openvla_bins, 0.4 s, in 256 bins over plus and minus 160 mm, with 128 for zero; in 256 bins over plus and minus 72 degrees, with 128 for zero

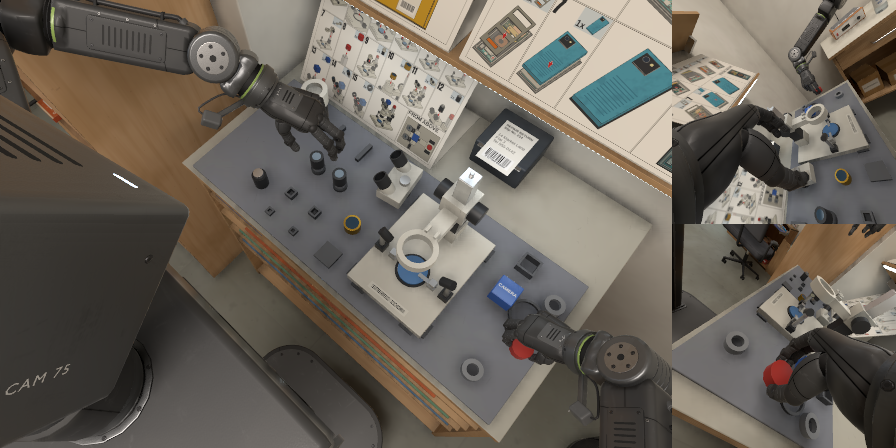R 313 208 774, 5 42 91, -72 -62 33, 28, tips 13 18 104, 20 59 105, 5 59 105, -8 34 50, -18 33 45. L -34 -120 733, 29 49 83, -89 -18 41, 59, tips 13 -3 104, 20 -75 106, 5 -75 105, -8 -34 55, -17 -33 50. Base. Camera 883, -5 -42 -91

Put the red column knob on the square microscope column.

112 72 86 128 131 133 44 128 128 128 128 128 128 128 128 128 128 129 127 128 129 127 128 128 128 128 128 128 188 128 128 128 128 128 128 128 128 128 128 128 128 128 128 128 128 128 128
